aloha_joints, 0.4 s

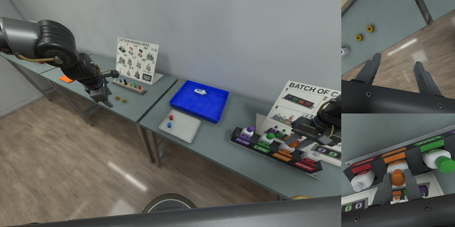R joints -3 112 -7 127 -69 12 167, 317 -528 114, 0 0 -100, 62 79 0, 23. L joints 127 32 -126 110 -60 4 -94, 576 261 183, 35 0 -94, -92 -20 -34, 62. Torso joints 701. Base. Camera 129 -6 546, 67 -5 -74, -7 -100 0
[2.220, 0.566, -2.202, 1.926, -1.051, 0.078, -1.634, 0.56, -0.045, 1.951, -0.117, 2.216, -1.211, 0.202, 2.907, 0.21, 0.701, 0.000, 0.000, 0.000]

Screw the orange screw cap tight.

[2.220, 0.566, -2.202, 1.926, -1.052, 0.078, -1.634, 0.56, -0.047, 1.951, -0.116, 2.214, -1.209, 0.202, 2.863, 0.34, 0.701, 0.000, 0.000, 0.000]
